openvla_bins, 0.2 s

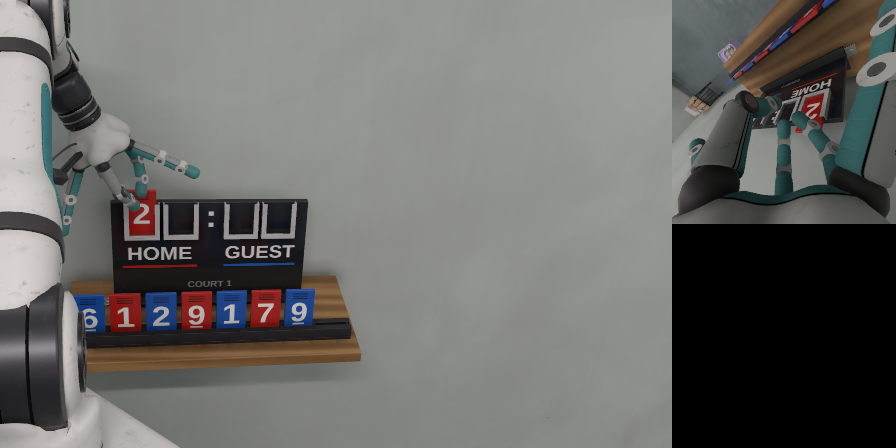R -326 -43 1380, 36 76 55, -19 -52 83, 20, tips 0 -18 147, 113 -37 129, 11 14 147, -10 14 146, -113 -37 129. Base. Camera 892, 9 -88 -47

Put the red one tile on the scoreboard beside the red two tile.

123 159 121 128 128 128 32 128 128 128 128 128 128 128 128 128 128 128 128 128 128 128 128 128 128
